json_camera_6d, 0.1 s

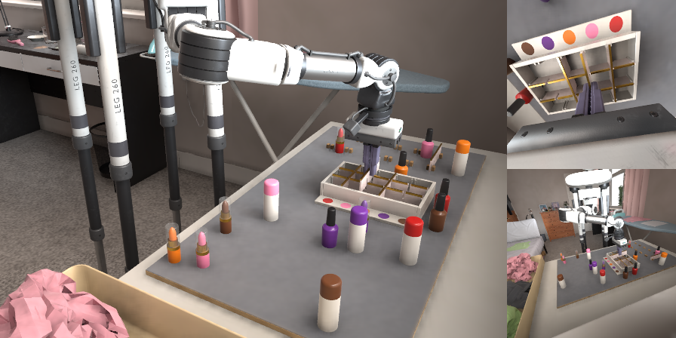R 261 0 1070, 5 87 49, -85 -22 47, 2. Base. Camera 540, 0 -90 -43
{"arm": {"position": [0.261, 0.000, 1.070], "rotation": [-0.519, 0.446, -0.729, -0.853, -0.218, 0.474], "gripper": 0.002}, "base": [0.000, 0.000, 0.000]}

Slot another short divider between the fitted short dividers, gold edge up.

{"arm": {"position": [0.261, 0.004, 1.073], "rotation": [-0.522, 0.397, -0.755, -0.853, -0.225, 0.471], "gripper": 0.000}, "base": [0.000, 0.000, 0.000]}
